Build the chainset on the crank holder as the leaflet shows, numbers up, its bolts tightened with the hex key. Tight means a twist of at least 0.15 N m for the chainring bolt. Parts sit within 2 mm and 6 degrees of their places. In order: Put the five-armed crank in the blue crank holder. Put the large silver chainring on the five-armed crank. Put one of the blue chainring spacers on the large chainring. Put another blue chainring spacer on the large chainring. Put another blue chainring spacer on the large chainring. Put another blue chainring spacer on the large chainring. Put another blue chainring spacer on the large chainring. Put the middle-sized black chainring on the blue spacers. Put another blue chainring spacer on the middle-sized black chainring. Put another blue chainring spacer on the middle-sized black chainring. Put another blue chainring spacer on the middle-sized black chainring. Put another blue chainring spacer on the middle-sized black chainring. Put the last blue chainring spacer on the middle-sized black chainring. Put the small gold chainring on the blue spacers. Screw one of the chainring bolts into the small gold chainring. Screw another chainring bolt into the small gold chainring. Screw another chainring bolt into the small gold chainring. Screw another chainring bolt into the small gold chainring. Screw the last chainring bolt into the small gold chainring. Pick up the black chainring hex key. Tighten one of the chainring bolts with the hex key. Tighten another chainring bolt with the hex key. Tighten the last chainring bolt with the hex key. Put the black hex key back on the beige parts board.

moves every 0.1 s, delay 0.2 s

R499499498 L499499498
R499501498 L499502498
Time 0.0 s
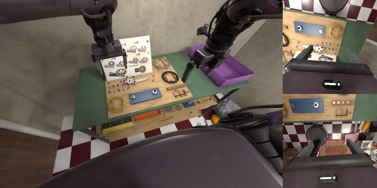C556 R556573324500600500595500533110e601493262 L463577342500600500405500468110e426501276

R500508498e499508503 L499508498e502510502
R500516499e499516502 L499516498e502518501
R499521499e499521503 L500522498e502522502
R499525499e500522505 L500525499e500524503
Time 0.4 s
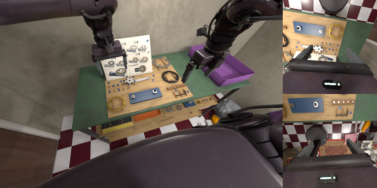C556 R557574324500600500595500533110e601492263 L463578342500600500405500468110e426500276

R499522498e500520503 L499523499e501523502
R499519498e499519502 L499520498e501521501
R499518498e499519502 L499518498e502520501
R500518498e499519502 L499517498e502520501
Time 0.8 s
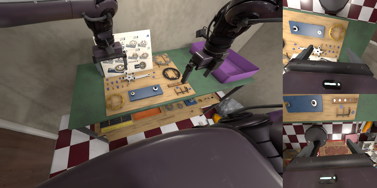C556 R556575324500600500595500533110e601494263 L463579342500600500405500468110e425502276

R500517499e499519502 L500517498e502520501
R499515499e498518501 L500516498e503519501
R499511498e497515500 L499511499e504516500
Le504508500
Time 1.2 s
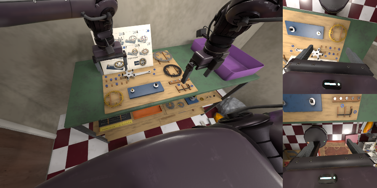C556 R556574324500600500595500533110e601494263 L463578342500600500405500468110e425502276

hold
hold
hold
hold
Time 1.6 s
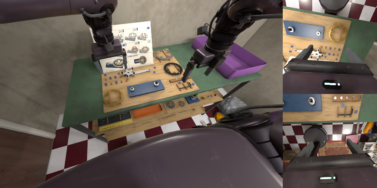C556 R556573324500600500595500533110e601493262 L463577342500600500405500468110e426501276

B500499501
B501493506
B503483515
B506472525
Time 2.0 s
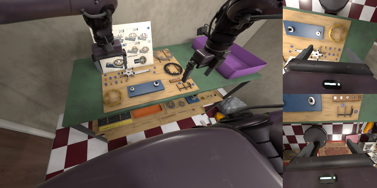C556 R557573324500600500595500533110e601493262 L463577342500600500405500468110e426501276

B508463533
R503501502 L503501501 B509456539
B510451544
B511449546
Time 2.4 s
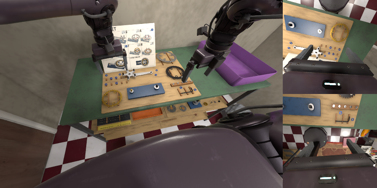C556 R557573324500600500595500533110e601493262 L463577342500600500405500468110e426501276

B511450546
B511452544
B510456540
B509462534
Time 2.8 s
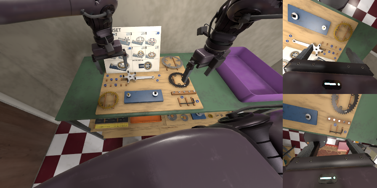C556 R556573324500600500595500533110e600493263 L463577342500600500405500468110e425501276

B507471527
B504480518
B501491509
hold
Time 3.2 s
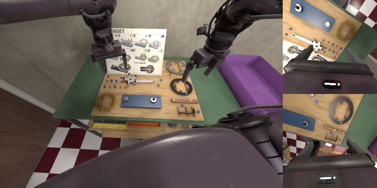C556 R556573324500600499595501533110e599493260 L462577342500600500405500468110e424501275

hold
hold
hold
hold
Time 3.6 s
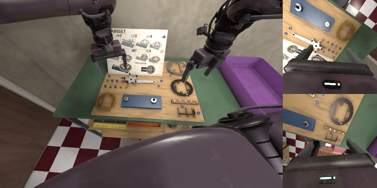C556 R556573324500600500595500533110e601493263 L463577342500600500405500467110e426501276

hold
hold
hold
hold
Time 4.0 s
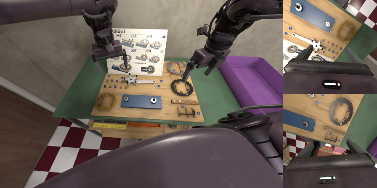C556 R556573324500600500595501533110e600493262 L463577342500600500405500468110e426501276

hold
hold
R500500499500500501500
R501500499500500502500
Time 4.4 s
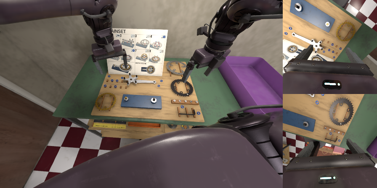C556 R557573324500600500595500533110e601493262 L463577342500600500405500468110e426501276

R501499499501500503500
R501500500501500505500
R502501500501500506500
R502502500501500507500
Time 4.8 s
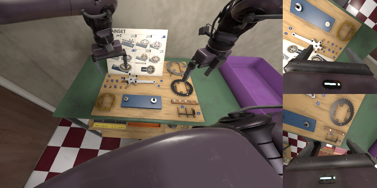C556 R557573325496600500594504533110e602495261 L463577342500600500405500468110e426501276

R501502501501499508500
R499503501501499509500e514520500
R497505501501498510500
R496506502501497511500e516525502
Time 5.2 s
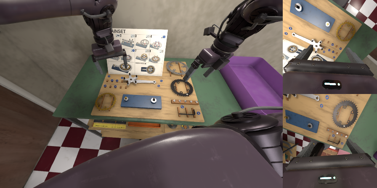C556 R558574326484599501593515533110e608501259 L463577342500600500405500468110e426501276

R493507502501496512500e516528504
R490508501501495513500e515532505
R486508502501494513500e513532508
R482508502502492512500e511533512
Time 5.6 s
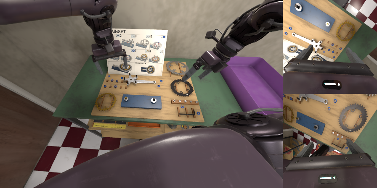C556 R555578327466594501587531538110e615513259 L463577342500600500405500468110e426501276

R478509502502490512500e509534516
R474509502502489512500e506533520
R470507501503488512500e503533522
R467506500504486511500e500530525
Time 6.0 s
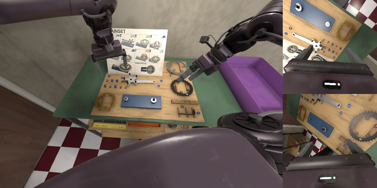C556 R545583329446584497571547552110e620531265 L463577342500600500405500468110e426501276

R465505499504484509500e496526531
R463504498504483508500e492521535
R462503496505482507500e489517535
R462502495506481505500e486512534
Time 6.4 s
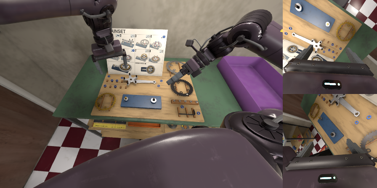C556 R532585329437577488552553568110e620540274 L463577342500600500405500468110e425501276

R464502493507481503500e484506535
R467501492508481501500e481499534
R470503492508481499500e479493534
R474503493508482498500e478486530
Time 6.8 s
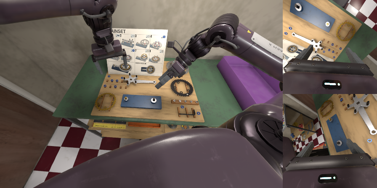C556 R514587327438574475522547586110e612545293 L463577342500600500405500468110e426501275

R479503494509483496500e478483527
R484504496510483495500e477480524
R488505498510484493500e476474521
R493504500510486492500e478472516
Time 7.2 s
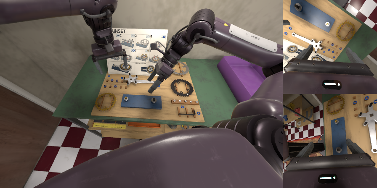C556 R505588325448580470502536593110e605540302 L463577342500600500405500468110e426501275

R497503503511487491500e478470512
R501503506511488491500e478469508
R505501508510490491500e480470504
R508500510510491490500e481472502
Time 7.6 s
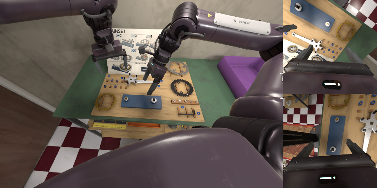C556 R503590326466590474484521596110e596528309 L463577342500600500405500468110e426501275

R510499512510493490500e482473500
R511497512509494491500e484474497
R512495512508495491500e485475495
R512494512507496492500e486478494
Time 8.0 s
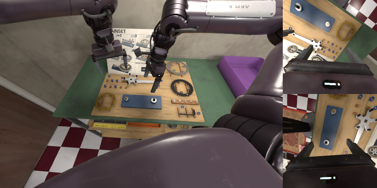C556 R507591332482597485474510596110e588515310 L463577342500600500405500468110e426501275

R512494511507497493500e488481494
R511494510506498494500e490484495
R509494508505498495500e491487496
R507495506504499496500e492490497
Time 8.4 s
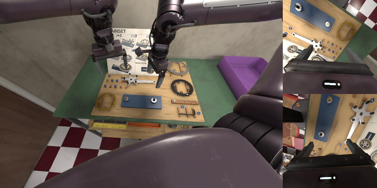C556 R513588338494600495469503595110e583505307 L463577342500600500405500468110e426501275

R505496503503499497500e493493498
R503497501
R501499500501500499500
hold
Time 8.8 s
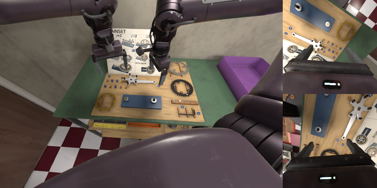C556 R516587340499600500467500594110e581501304 L463577342500600500405500468110e426501276

hold
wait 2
R499499497
R499498497
hold
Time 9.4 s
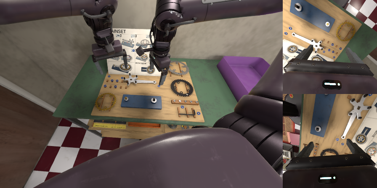C556 R516587341500600500467500595110e581501304 L463577342500600500405500468110e426501276

hold
hold
R498500500500496500460 L496499500500505500460e504498499
R496499502500490500460 L491499502500513500460e505494496
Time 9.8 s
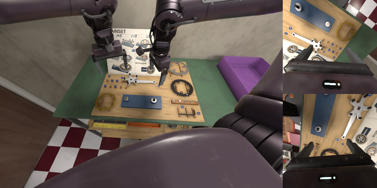C556 R516586340500600500467500595110e581501304 L463577342500600500405500468110e426501276

R493499506500477500460 L481499506500527500460e504492494
R489499511500464500500 L470500509500541500460e502495496
R486500514500456500460 L464500512500549500460
R485500516500452500466e478499509 L463502513500552499460
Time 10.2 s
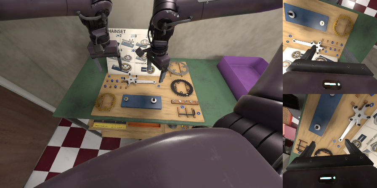C556 R513586344500600500437500578084e576499305 L455577345500600500400500507076e427498273

R485499516500450500500e478501510 L463509514501553500469
R485499515501450500500e479503510 L463521513501554500500e493515510
R486499515501450500500e479502509 L463539513500554500500e483531520
R486500516500450500500e478503510 L464555513500552500500e481540523
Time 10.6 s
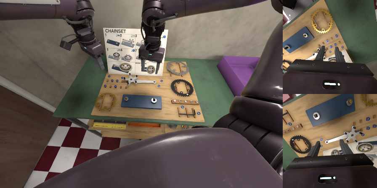C556 R508586351500600499403500522057e569498308 L441580351500600500430500571030e427497272

R485506516500451500500e479508512 L469560511501544500500e483543521
R485515516500450501500e479513514 L476556507501535500500e486543517
R486531515500450501500e480522519 L487538503501520501500e492533512
R487545515501451500500e480532524 L496519500501507501500e497521507
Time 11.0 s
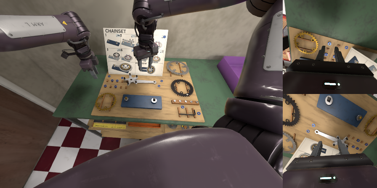C556 R502589358500600499414500448050e561500312 L426604357501600499495501600030e420512280

R488549514501454500500e481538524 L500507498
R489546512500459501500e482536520
R492531508500472501500e487527513
R496515503501485500500e493518507
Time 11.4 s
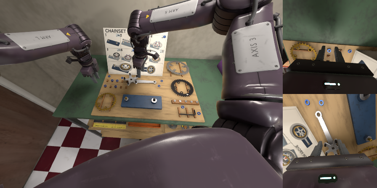C556 R496608365501600499471499404050e553512320 L424613357500600500507500600030e416521283

R499504500501494500500
R500500499
hold
hold
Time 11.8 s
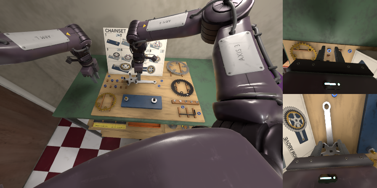C556 R494615367500600500492500400050e551519324 L424612357500600500507500600030e416521283

hold
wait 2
R501499499 L500499497
hold
hold
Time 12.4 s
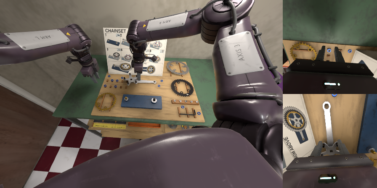C556 R494615367500600500491500400050e551519324 L424612357500600500507500600030e416521283

L500499498
hold
R501506498500499500500
R501519497
R501526497
R501524499
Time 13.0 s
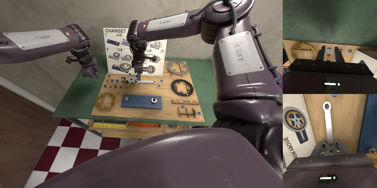C556 R494616367500600500492500400050e551520324 L424612357500600500507500600030e416520283

R500518499e498517505
R500512498e498517505
R501507498
hold
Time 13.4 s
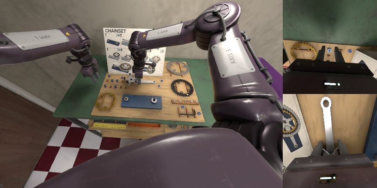C556 R494626367500600499492499400050e550526326 L424612357500600500507500600030e416520283

hold
hold
R500499499500500500460
R500499499500500500460
R500499499500500500460
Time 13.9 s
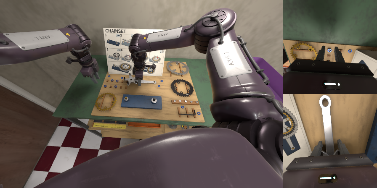C556 R494628367500600500492500400050e551529327 L424613357500600500507500600030e416521283

R500499498500500500460
R500499498500500500468
hold
hold
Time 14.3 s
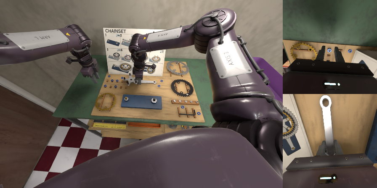C556 R494628367500600500492500400027e551529327 L424613357500600500507500600030e416521283

hold
R500493499
R500485499
R500469498500501500500
R500457496500505500500
R501462490500518500500
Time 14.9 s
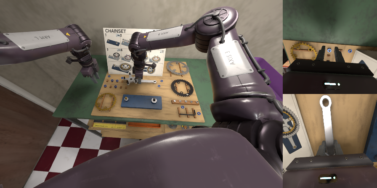C556 R494626367500600499492499400026e551527326 L424613357500600500507500600030e416521282

R502475484500531500500
R503488479500541500500e510495497
R504496477500548500500e510495497
R504499475500551500500e510498498
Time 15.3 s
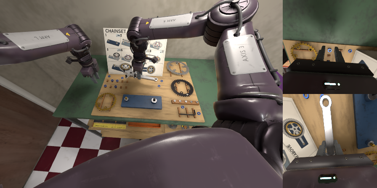C556 R495611363500600499466500406026e556522325 L424612357500600500507500600030e416521283

R503498474500551500500e510499498
R503498474500551500500e508497497
R503498474500551500500e508498498
R504498474500552500500e507496497
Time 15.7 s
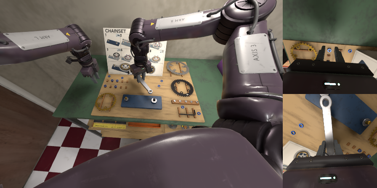C556 R497610351500600499406500465026e563519322 L424612357500600500507500600030e416521283

R504499475500552500500e506499498
R504499475500552500500e505497497
R503498474500552500500e504498498
R503498474500552500500e505502499
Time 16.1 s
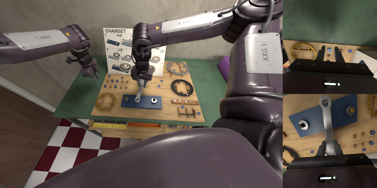C556 R498610342500600500406500534026e566518321 L424612357500600500507500600030e416521283

R504499475500551500500e502498498
R504503477499548499500e501500500
R503506479499543500500e501506502
R502505484500530500500
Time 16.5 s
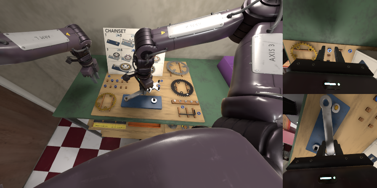C556 R500610331500600500460499591026e569517320 L424612357500600500507500600030e416521283

R501501491500516500500
R500499496
R500499498500502499500
hold
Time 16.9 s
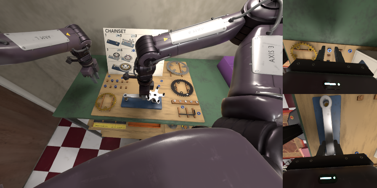C556 R501613324499600500507500600026e571519320 L424613357500600500507500600030e416521283

hold
hold
R499500498501499500500
R499501498502499500500
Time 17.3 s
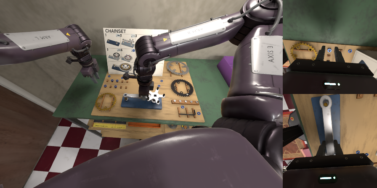C556 R501613324500600500508500600026e570519321 L424613357500600500507500600030e416521283

R500503498
R500504498
R500504498
R500504499
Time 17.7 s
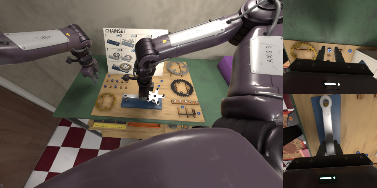C556 R500614324500600501507499600026e570520321 L424613357500600500507500600030e416521283

R500504499
R500503499
R500503499
R500504499
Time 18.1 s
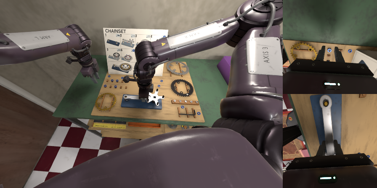C556 R500617324500600501507499600026e569521322 L424613357500600500507500600030e416521283

R500504499
R500503499
R499501499
hold
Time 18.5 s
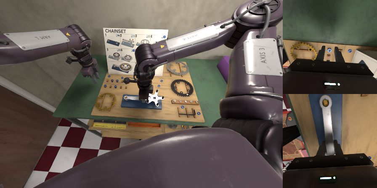C556 R501619324500600501507499600026e569522322 L424613357500600500507500600030e416521283

R500499498
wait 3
R500499499500500500518
hold
hold
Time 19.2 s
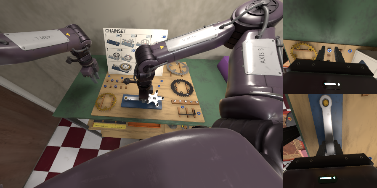C556 R500620324500600501507499600026e569523322 L424613357500600500507500600030e416521283

hold
hold
hold
R500496499
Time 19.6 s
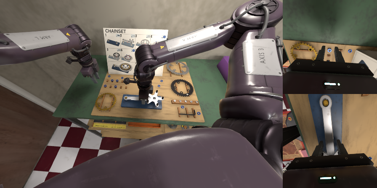C556 R500620324500600501507499600044e569523322 L424613357500600500507500600030e416521283

R500490499
R500479499
R501464500e504476489
R507462505500500500532e508471484
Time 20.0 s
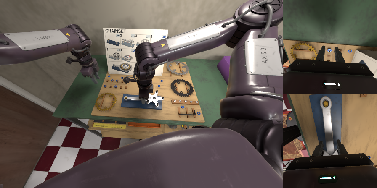C556 R500617324500600501507499600044e569522322 L424613357500600500507500600030e416521283

R516472515e515484486
R526484528500501500500e522499490
R535494539499501501500e525506492
R540499544499501501500e524508492
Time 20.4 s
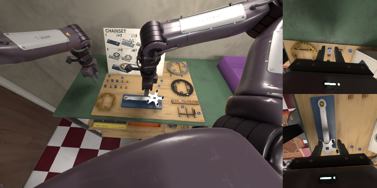C556 R506603330499600502507498600056e575513316 L424612357500600500507500600030e416521283

R542500544e519508493
R542500544500501500500e513507495
R541499544500501501500e507505498
R541499544e502504501
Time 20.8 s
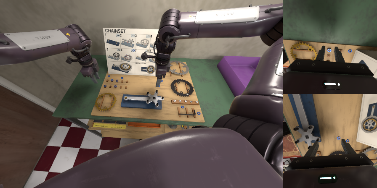C556 R523602349498600500508500600076e586516311 L424612357500600500507500600030e415521283

R541499545500501500500e496503504
R541500545500501500500e490502508
R541499544500501500500e485502511
R541500544500501500500e478504515
